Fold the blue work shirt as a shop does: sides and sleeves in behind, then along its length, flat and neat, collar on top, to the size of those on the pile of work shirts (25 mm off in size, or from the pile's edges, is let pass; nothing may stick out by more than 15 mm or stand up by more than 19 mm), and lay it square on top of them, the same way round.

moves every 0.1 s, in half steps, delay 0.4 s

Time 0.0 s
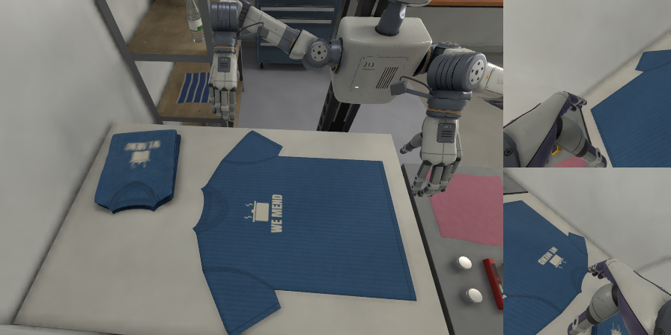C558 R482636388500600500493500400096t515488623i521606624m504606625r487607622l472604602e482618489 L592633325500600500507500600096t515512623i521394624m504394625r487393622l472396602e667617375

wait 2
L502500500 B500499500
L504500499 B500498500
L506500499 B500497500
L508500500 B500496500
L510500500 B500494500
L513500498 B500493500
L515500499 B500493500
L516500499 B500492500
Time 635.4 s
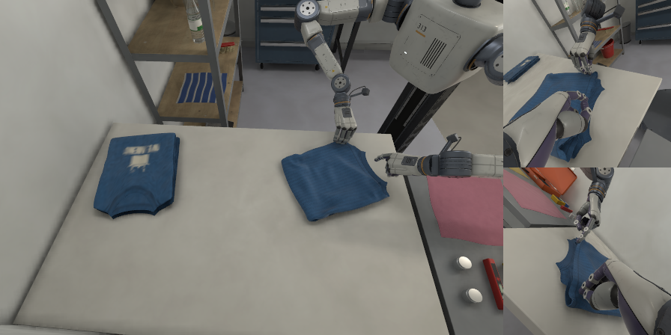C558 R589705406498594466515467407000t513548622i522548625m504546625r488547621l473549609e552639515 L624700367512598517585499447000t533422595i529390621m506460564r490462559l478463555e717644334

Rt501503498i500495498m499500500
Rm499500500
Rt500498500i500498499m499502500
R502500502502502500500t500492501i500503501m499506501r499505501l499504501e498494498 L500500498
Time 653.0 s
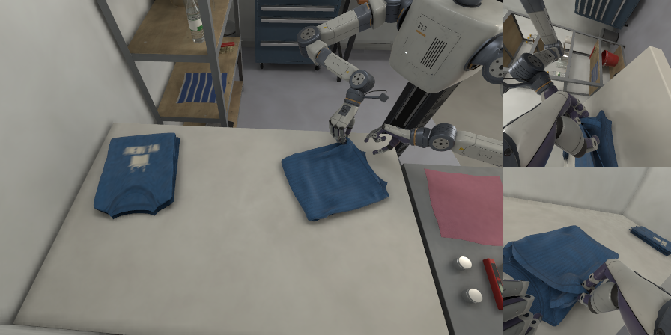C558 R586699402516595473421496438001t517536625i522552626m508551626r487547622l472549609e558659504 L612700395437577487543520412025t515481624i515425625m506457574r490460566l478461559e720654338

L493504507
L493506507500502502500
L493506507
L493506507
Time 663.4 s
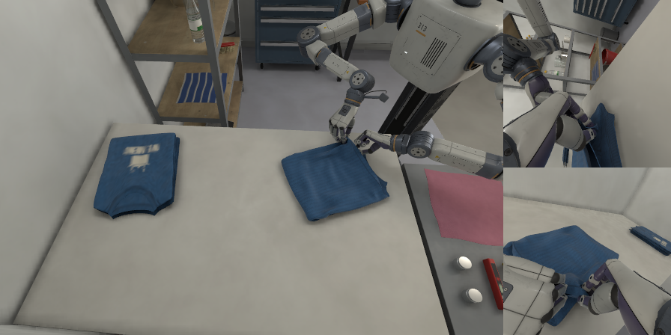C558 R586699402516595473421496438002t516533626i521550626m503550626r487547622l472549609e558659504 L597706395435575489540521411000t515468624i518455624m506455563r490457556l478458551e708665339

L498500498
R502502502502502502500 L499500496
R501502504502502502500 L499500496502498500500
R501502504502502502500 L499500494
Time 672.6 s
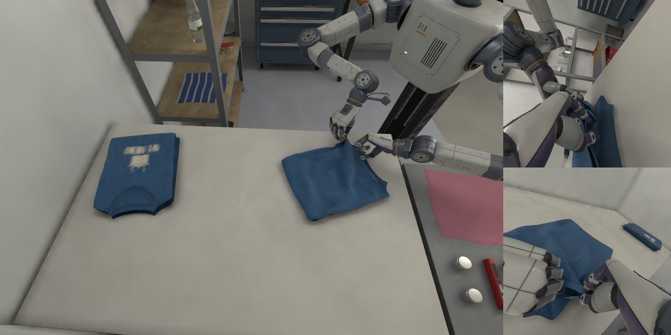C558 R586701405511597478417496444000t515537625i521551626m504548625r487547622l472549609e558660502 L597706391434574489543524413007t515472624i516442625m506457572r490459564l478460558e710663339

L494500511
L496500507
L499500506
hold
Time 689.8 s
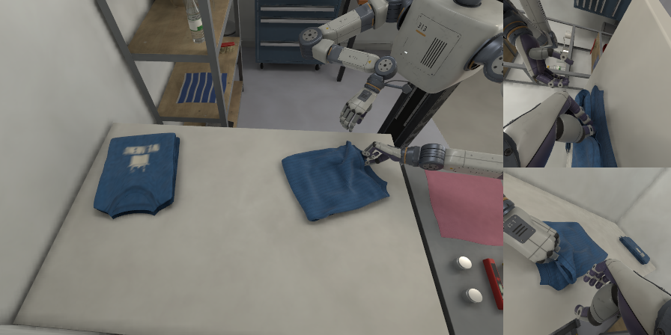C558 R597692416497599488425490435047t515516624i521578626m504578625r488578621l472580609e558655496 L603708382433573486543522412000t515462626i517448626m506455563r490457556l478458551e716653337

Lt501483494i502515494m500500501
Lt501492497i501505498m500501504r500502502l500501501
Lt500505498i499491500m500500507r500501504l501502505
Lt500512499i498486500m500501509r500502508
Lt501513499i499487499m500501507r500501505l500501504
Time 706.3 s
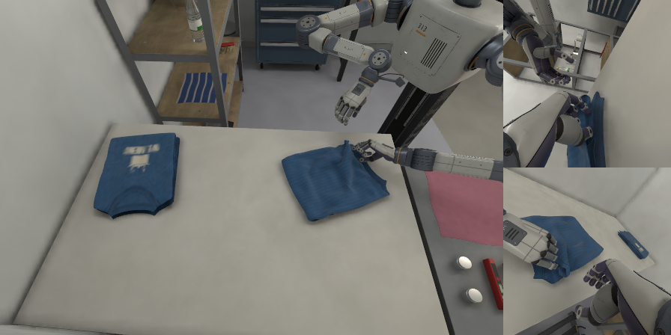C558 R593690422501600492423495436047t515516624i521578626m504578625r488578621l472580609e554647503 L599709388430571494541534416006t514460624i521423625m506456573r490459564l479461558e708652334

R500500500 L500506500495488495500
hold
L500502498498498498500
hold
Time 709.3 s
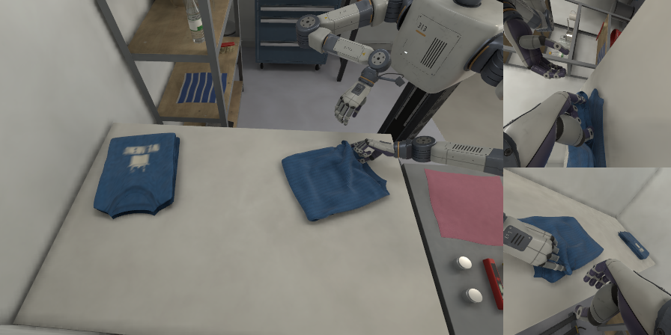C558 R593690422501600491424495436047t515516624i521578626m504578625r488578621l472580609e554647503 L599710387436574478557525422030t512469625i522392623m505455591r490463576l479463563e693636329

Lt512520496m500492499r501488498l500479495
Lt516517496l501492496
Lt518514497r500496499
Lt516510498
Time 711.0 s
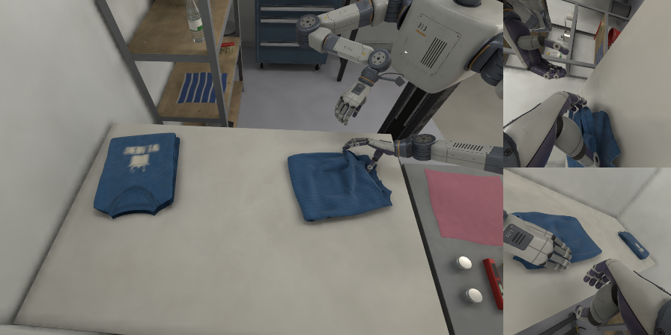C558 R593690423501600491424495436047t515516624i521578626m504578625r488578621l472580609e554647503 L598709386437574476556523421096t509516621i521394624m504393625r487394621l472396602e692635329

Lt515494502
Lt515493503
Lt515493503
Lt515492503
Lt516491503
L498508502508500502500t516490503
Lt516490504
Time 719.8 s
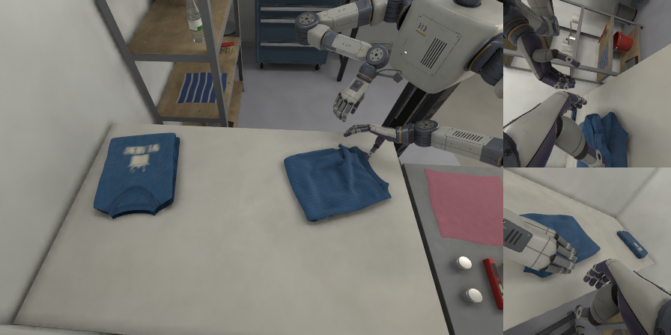C558 R592689426501600491424495436047t515516624i521578626m504578625r488578621l472580609e553646507 L599701396437574478557526422096t515512623i521394624m504393625r487394621l472396602e686632329

L515496485508510502500t500496500i500503500m500512500r500511500l500508502
L515496485506512501500t500495500i500504500m500505500r500505500l501508502
L515494485508512502500i500503500m500505500r500503500
L518494483508512500500t500492500i499503500m500501500r500502500l500502500
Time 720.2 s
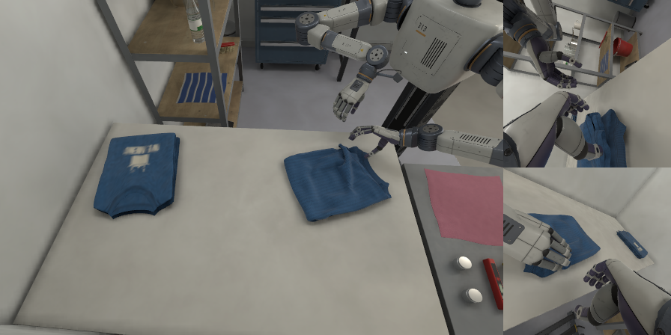C558 R592689426501600491424495436047t515516624i521578626m504578625r488578621l472580609e553646507 L602700394435574486551529419069t515494625i521412626m504408625r488409621l472407608e696631329

L518496481508512500500t500499500i500501500m500503500
L514496482506512501500t500491499i500506500m500503500
L514496482506512501500t500503500i500501500m500501500
L512494480508514502500i500499500
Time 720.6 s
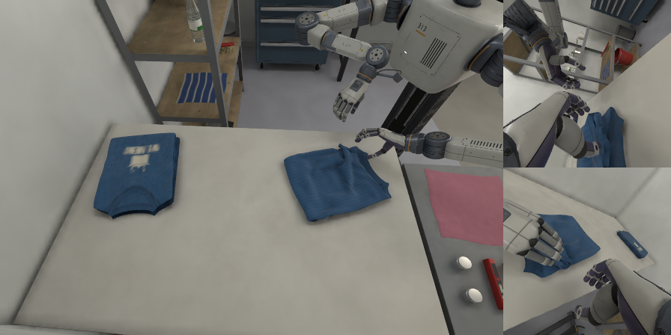C558 R592689426501600491424495436047t515516624i521578626m504578625r488578621l472580609e553646507 L605699391433574494545534417059t515490625i521416626m504415625r488415621l473414609e704633330

L512490480510516500500t500505500
L513488478505508497500
L513486478497500493500
L512486482490492488500
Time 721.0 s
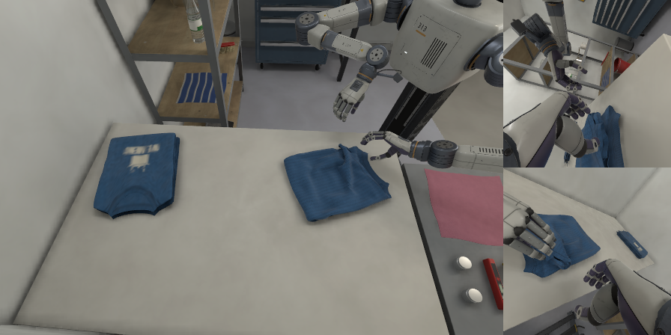C558 R592689426501600491424495436047t515516624i521578626m504578625r488578621l472580609e553646507 L608698388433574504537538415052t515486625i521419626m504418625r488417621l472415609e716640333

L510484482487488485500
L508484481487484485500
L508486479487484483500
R500500498502502498500 L509488475491480484500
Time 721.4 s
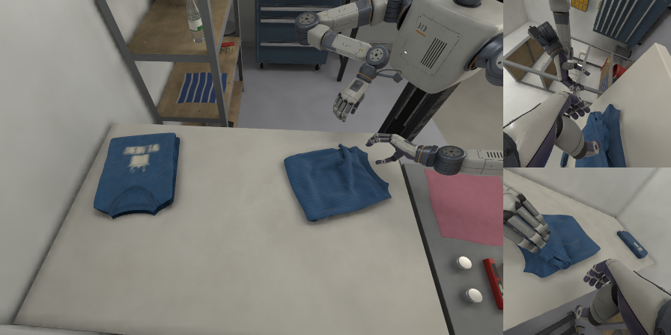C558 R592689426501600491424495436047t515516624i521578626m504578625r488578621l472580609e553646507 L612695383437578506536536414057t515489624i521417626m504417625r488417621l472415609e721637335

R499500494502504498500 L508490473497476483500
R497500485505506497500 L506492471503472484500
R495502476507508495500 L507492467507468485500
R492502468507508495500 L507494465509466484500
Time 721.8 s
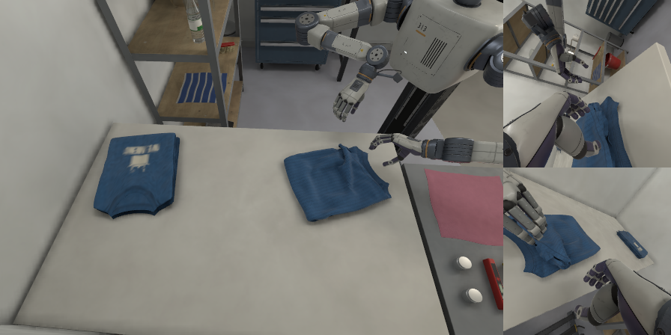C558 R592689426501600491423495436047t515516624i521578626m504578625r488578621l472580609e553646507 L614693379446584493548524416057t515489624i521417626m504417625r488417621l472415609e723633335

R491502463505508497500 L505494464511468484500
R490502461505508497500 L505496464509468486500
R491502462507508497500 L503496466509468486500
R493502466507508497500 L502496470509470486500
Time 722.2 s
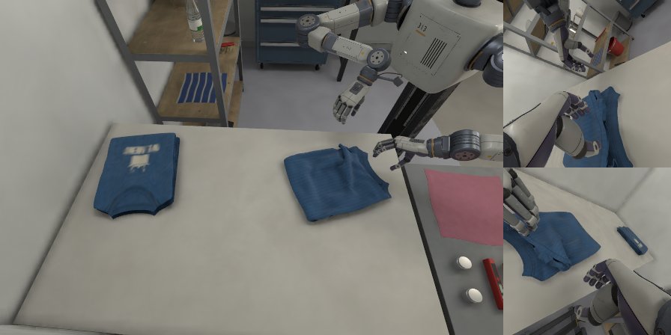C558 R591689422503600495420500440047t515516624i521578626m504578625r488578621l472580609e554646503 L616691372458590485567520429057t515489624i521417626m504417625r488417621l472415609e725631336

R492500468505508497500e504494470 L500496471511470488500
R491500472503506496500e505492475 L499498475510472492500
R491500472503506496500 L499498475509472494500
R493502474503506496500 L498498477509474494500
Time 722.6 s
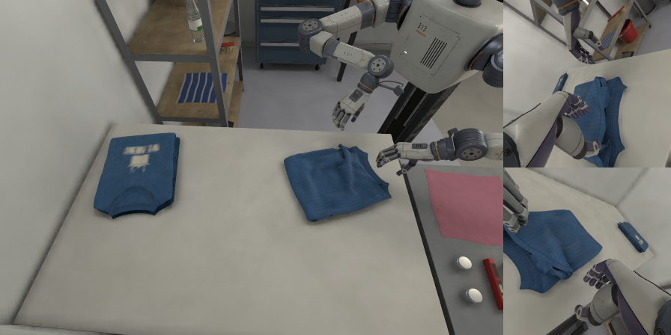C558 R589689414506600500417504445047t515516624i521578626m504578625r488578621l472580609e555646495 L617691364473595484584516448057t515489624i521417626m504417625r488417621l472415609e727629336

R495502476502504498500 L498498477509476494500
R494500478502504498500 L498498479507478493500
R494500478502504498500 L497498483507480495500
R494500480502504498500 L499500484507480495500
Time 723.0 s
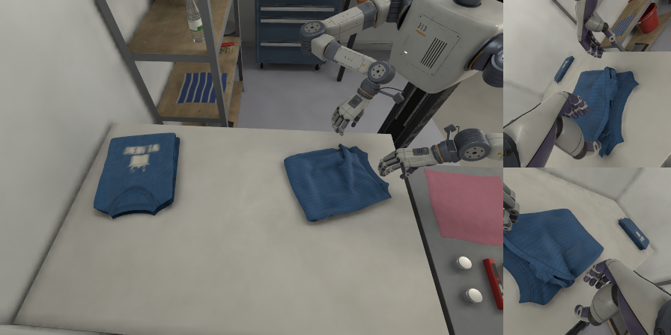C558 R588689408509600502414508449047t515516624i521578626m504578625r488578621l472580609e556645488 L617690359482597486594513468057t515489624i521417626m504417625r488417621l472415609e726629336

R493500482502504498500 L499500484507482495500
R495500483502504498500 L499500485505484495500
R495500485502504498500 L498498489505484497500
R495500485 L498498489505486497500
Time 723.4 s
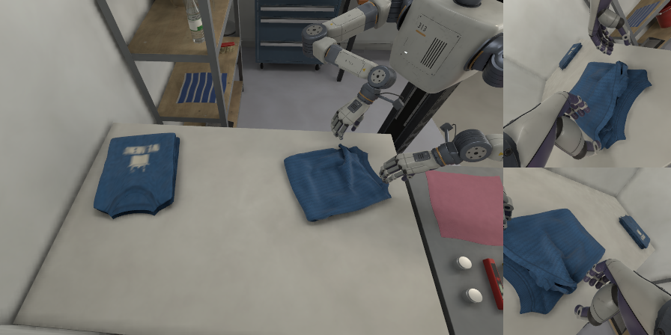C558 R586690403510599504413511452047t515516624i521578626m504578625r488578621l472580609e558645483 L617690354489599491599510487057t515489624i521417626m504417625r488417621l472415609e725630336

R497500485500502498500 L498500489505488497500
R497500487500504498500 L498500489505488497500
R496502489 L500500492505488497500
R498502491502502500500 L499500494
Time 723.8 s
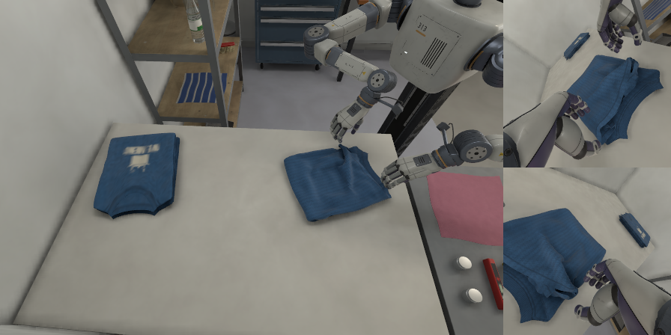C558 R585690400511599506412513455047t515516624i521578626m504578625r488578621l472580609e559645481 L617690352492599493600508498057t515489624i521417626m504417625r488417621l472415609e725630335

L500500498500498500500
hold
hold
R504504503497500504500t500501500i500499500r500498500l500499500 L500500500
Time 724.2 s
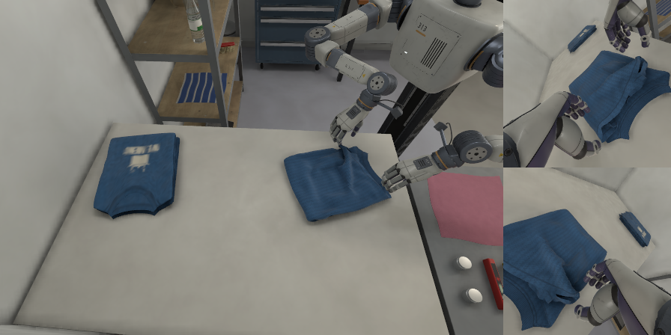C558 R585690397513599506411514456047t515516624i521578626m504578625r488578621l472580609e560645478 L617690350495600496600505507057t515489624i521417626m504417625r488417621l472415609e724630335

R505510503494500507500t501505500i500497500m500499500
R507516506494500511500t500501500i500499500m500499500r500499500
R509518506493502515500i500499500m500499500
R511522506492502519500t500499500
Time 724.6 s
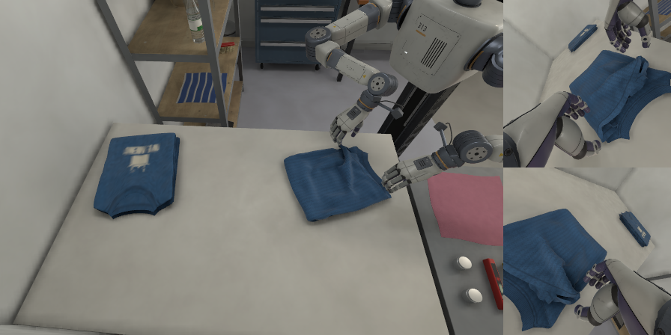C558 R585690397511599506411513457046t515516624i521578626m504578625r488578621l472580609e560645478 L617690350495600496600506507057t515489624i521417626m504417625r488417621l472415609e724630335

R511526504490500520500e506506491
R507530504490500520500
R504532503492502519500
R502532502493502513500
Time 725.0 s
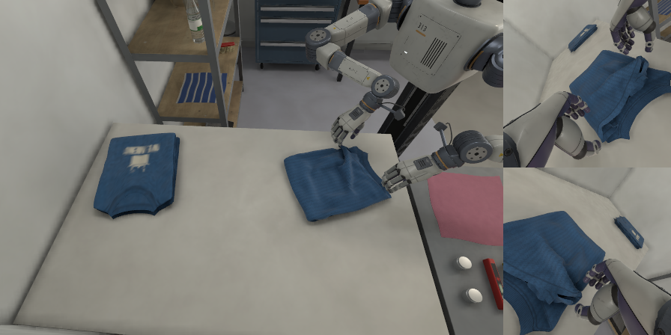C558 R586693398503600501410503457044t515518624i521576626m504577625r488577621l472579609e561647478 L617690350495600496600506507057t515489624i521417626m504417625r488417621l472415609e724630335

R502530500494502511500
R500526500496502509500
R500522500499502506500
R498518500499500506500
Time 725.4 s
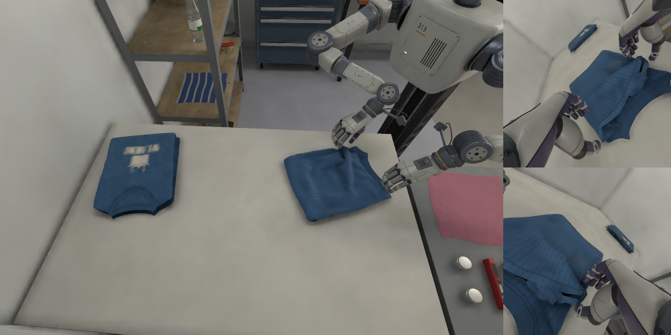C558 R587700398488599495410487458043t515518624i521576626m504577625r488577621l472579609e562649476 L617690350495600496600506507057t515489624i521417626m504417625r488417621l472415609e724630335

R498514500497500504500
R500508500
hold
hold
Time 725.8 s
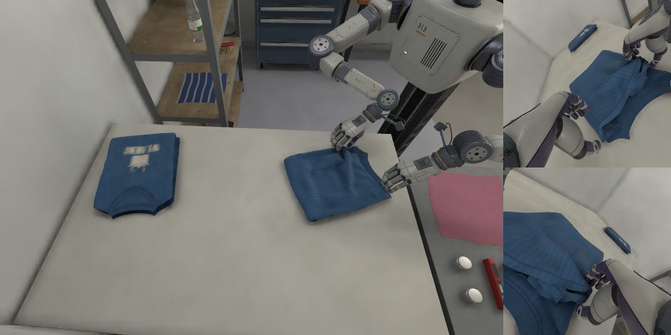C558 R587705398483598492411481460043t515518624i521576626m504577625r488577621l472579609e564652475 L617690350495600496600506507057t515489624i521417626m504417625r488417621l472415609e724630335

Rt500504500i500494500m500495500r500495500l500494500
Rt500505500
Ri500494500m500495500r500495500l500494500
Rt500504500i500494500m500495500r500495500l500494500
Rt500503500i500494500m500495500r500495500l500495500
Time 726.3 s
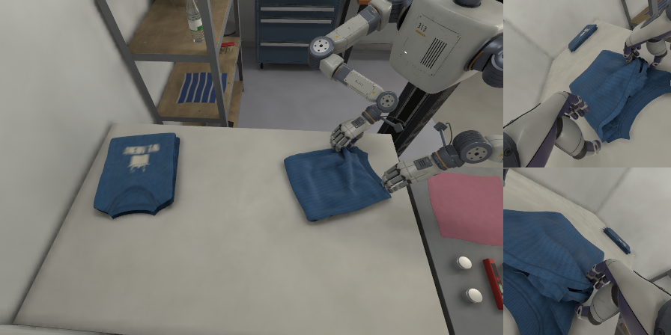C558 R587706398481598491411479460043t515518624i521576626m504576625r488577621l472579609e564654475 L617690350495600496600506507057t515489624i521417626m504417625r488417621l472415609e724630335

Rt500504500i500494500m500495500r500495500l500495500
Rt500504500i500493500m500495500r500495500l500495500
Rt500504500i500493500m500495500r500495500l500495500
Rt500504500i500493499m500495500r500495500l501495500
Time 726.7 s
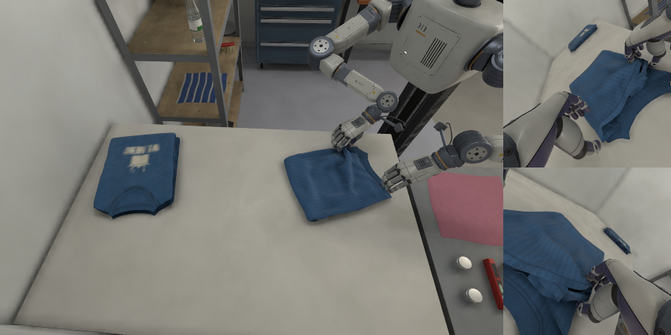C558 R587706398482598491411480460030t515523624i521567626m504569625r488569622l472570609e564654475 L617690350495600496600506507057t515489624i521417626m504417625r488417621l472415609e724630335

Rt500504500i500493499m500495500r500495500l501495500
Rt500505500i500494500m500495500r500495500l500495500
Rt500505500i500495500m500495500r500495500l500495500
Rt500505500i500494499m500495500r500495500l500495500
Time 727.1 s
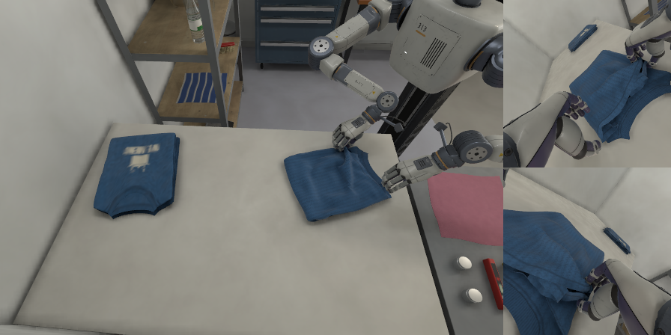C558 R587706398482598491411480460017t515528624i521558626m504562625r488562622l472563609e564654475 L617690350495600496600506507057t515489624i521417626m504417625r488417621l472415609e724630335

Rt499506500i500494499m500494500r500495500l500495500
Rt499506500m500494500r500495500l500495500
Rt500507500m500494500r500495500l500495500
Rt500509499m500494499r500495500l500496500
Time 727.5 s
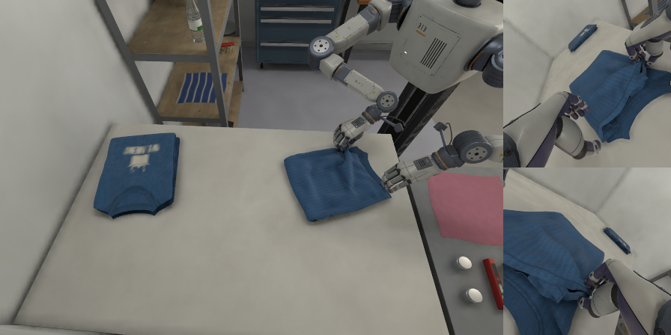C558 R587706398482598491411480460006t516532625i521552626m504556626r488556622l472556609e564654475 L617690350495600496600506507057t515489624i521417626m504417625r488417621l472415609e724630335

Rt501511497i499494498m500496498r500496500
Rt502527490i498485494m501492496
Rt505539480i497477489m501489494
R500502500t505543476i496475487m501487493
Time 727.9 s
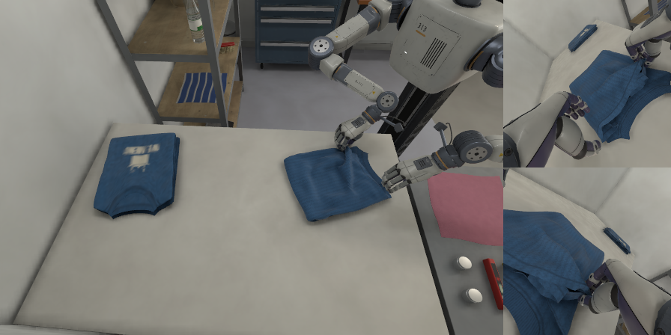C558 R587706398482598491411480460001t515535626i522551626m504551627r488550622l472551609e564654475 L617690350495600496600506507057t515489624i521417626m504417625r488417621l472415609e724630335

Rt506543476
Ri496474487
hold
hold
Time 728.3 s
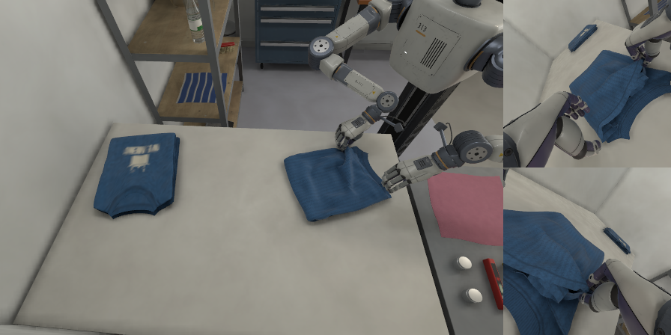C558 R587706398482598491411480460000t515538625i522551626m503548625r488547622l472549609e564654475 L617690350495600496600506507057t515489624i521417626m504417625r488417621l472415609e724630335

R500502500
hold
hold
hold
hold
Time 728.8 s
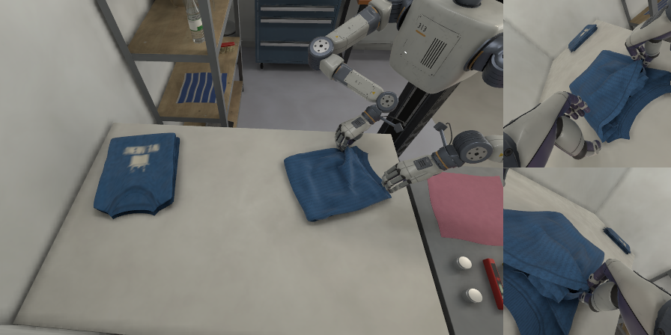C558 R587707398482598491411480460000t515538625i522551626m506549626r488547622l472549609e564654475 L617690350495600496600506507057t515489624i521417626m504417625r488417621l472415609e724630335

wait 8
R502496500500500502500
R504492501499500504500e502490490
R506488499499500506500
R508484500499502506500
R512486500496502507500
R514488501496500507500
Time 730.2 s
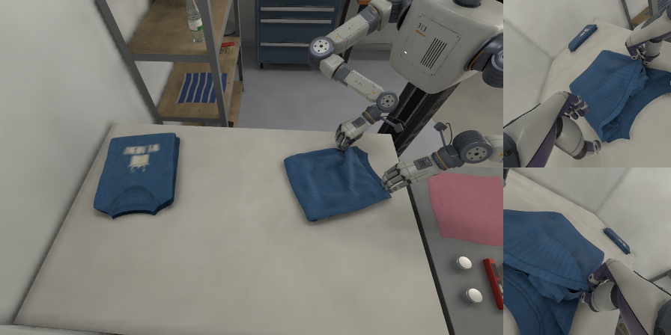C558 R587706398481598491411479460000t515538625i522551626m506549626r488547622l472549609e564654475 L617690350495600496600506507057t515489624i521417626m504417625r488417621l472415609e724630335

R518494502496500507500
R520498502496500509500
R520500502498500508500
R518500504499500506500
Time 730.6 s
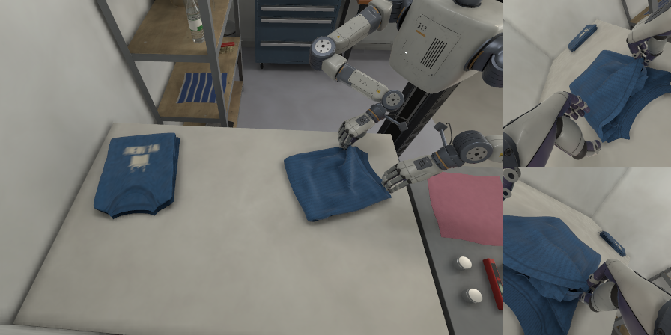C558 R589703398476596489412473461000t515538625i522551626m506549626r488547622l472549609e565652473 L617690350495600496600506507057t515489624i521417626m504417625r488417621l472415609e724630335

R514500503499500504500
R512502502499500504500
hold
hold
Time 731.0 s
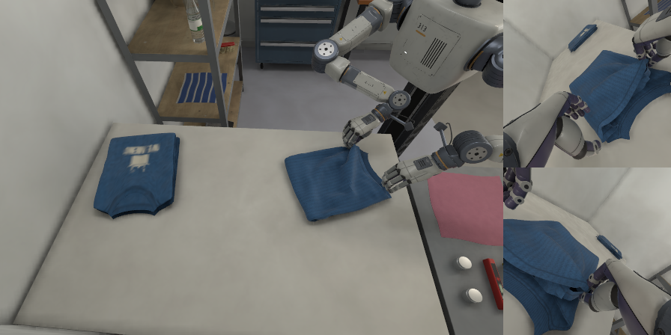C558 R593703399470595487414468462000t515538625i522551626m506549626r488547622l472549609e567653469 L617690350495600496600506507057t515489624i521417626m504417625r488417621l472415609e724630335

hold
hold
hold
hold
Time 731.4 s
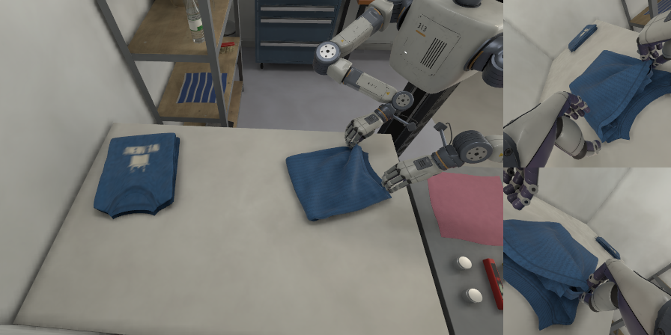C558 R594703399468594487414465462000t515538625i522551626m506549626r488547622l472549609e569654468 L617690350495600496600506507057t515489624i521417626m504417625r488417621l472415609e724630335

hold
R498500502498500502500
R494500501497502504500
R491500502497502505500
R489502502496502507500
R487502502494502509500
R489502502494504511500e501496494
R489504502496504511500
R492508500496504511500
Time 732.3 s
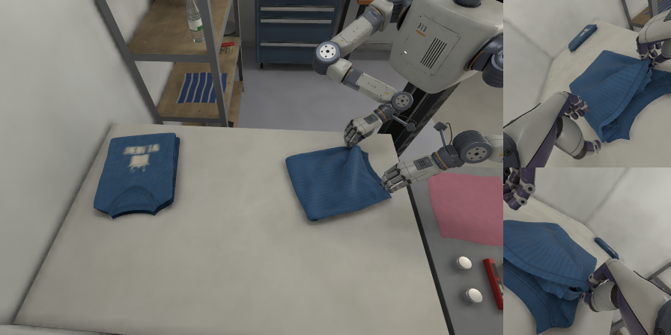C558 R593703399466593485415463463000t515538625i522551626m506549626r488547622l472549609e568654468 L617690350495600496600506507057t515489624i521417626m504417625r488417621l472415609e724630335

R494512501496504511500e509496486
R496512501496504509500e508484479
R496510499496504507500e509478477
R496508499499502506500e508480479
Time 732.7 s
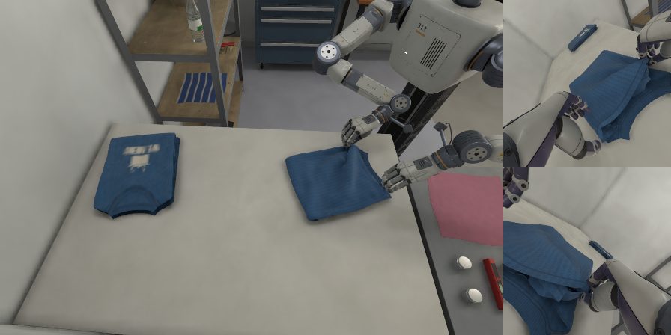C558 R591703399459589483417455467000t515538625i522551626m506549626r488547622l472549609e569654467 L617690350495600496600506507057t515489624i521417626m504417625r488417621l472415609e724631335

Re505486487
hold
R500500500
hold
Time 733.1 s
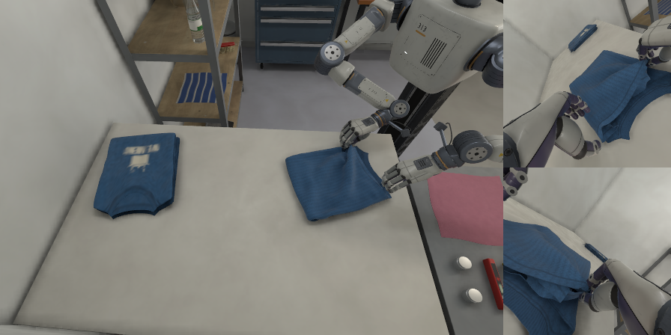C558 R589706399452586481420448471000t515538625i522551626m506549626r488547622l472549609e570651464 L617690350495600496600506507057t515489624i521417626m504417625r488417621l472415609e724630335

Rt505542476i496475487
Rt503530485i497485493m499495495r499505500l499505501
Rt501506496i499504500m498509499r500511500l499512501
Rt500488500i501514500m499514500r499520500l500521500
Rt500483500i503516499m500518500r500514500l501516500
